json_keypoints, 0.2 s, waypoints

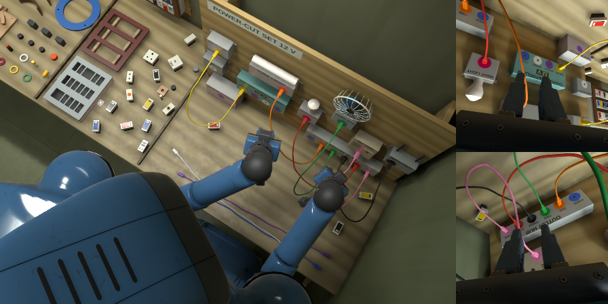R 508 -227 215, 52 2 -86, 25 95 17, 28. L 489 10 298, 63 20 -75, -30 95 0, 24. Base. Camera 92 -121 1530, 23 15 -96, 53 -85 -1
{"right": {"points": [446.3, -228.7, 317.6, 502.1, -249.2, 210.7, 514.2, -203.9, 218.9]}, "left": {"points": [414.2, -14.5, 388.0, 482.6, 30.4, 297.5, 495.9, -11.2, 297.5]}, "base": [0.0, 0.0, 0.000]}

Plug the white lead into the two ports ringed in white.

{"right": {"points": [423.2, -218.2, 320.2, 471.5, -241.7, 210.2, 489.8, -198.6, 219.4]}, "left": {"points": [391.4, 17.3, 357.5, 453.5, 71.8, 267.8, 472.1, 32.3, 267.2]}, "base": [0.7, -0.1, 0.001]}
